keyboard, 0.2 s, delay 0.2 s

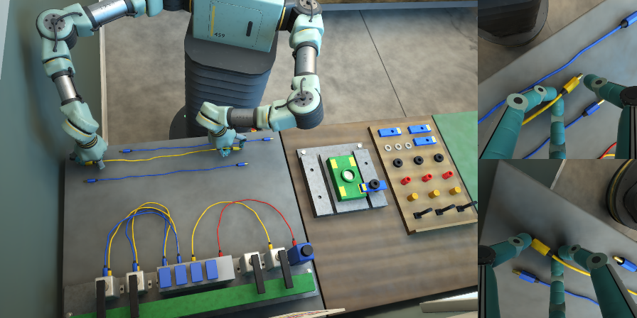R -333 1117 491, -4 100 -1, 99 4 16, 29, tips 0 -47 147, 9 5 147, -9 5 147. L 112 1114 571, 32 95 5, 93 -32 16, 28, tips 0 47 146, 9 -5 147, -9 -5 147. Base. Camera 1134, 12 90 43, 99 -13 0

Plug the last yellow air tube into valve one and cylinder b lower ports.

R> d1 r1 j4 x1 L> x1
